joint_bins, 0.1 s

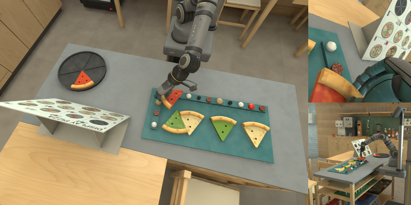R joints -35 27 -34 99 -26 41 77, 543 -22 82, -2 -1 -100, 61 -79 0, 13, tips 13 27 104, 18 53 105, 3 53 105. Torso joints 464. Base. Camera 880 24 763, -40 -11 -91, -24 97 -1

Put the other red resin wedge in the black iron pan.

129 126 123 132 127 131 135 2 128 128 128 128 128 128 128 128 128 128 128 128 128
